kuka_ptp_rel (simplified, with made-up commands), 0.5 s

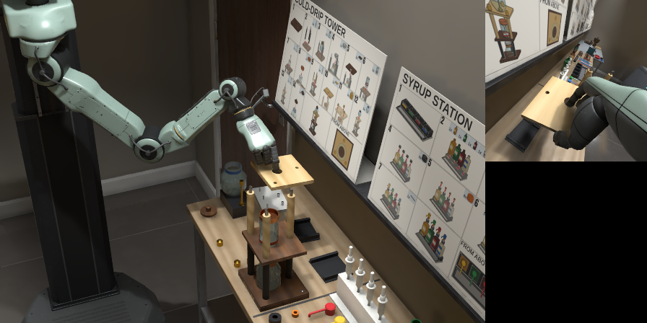R joints -65 41 93 -28 -103 55, 442 591 301, -1 25 -97, 100 2 0, 38, tips 19 17 149, 19 94 150, 8 54 76, -14 51 67. Torso joints 656. Base. Camera 2197 -162 1520, -79 30 -54, 36 93 -1

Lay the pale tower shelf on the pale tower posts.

PTP_REL {A1 9.29, A2 7.11, A3 1.73, A4 4.38, A5 -5.36, A6 -9.66}
GRIP(22.6)
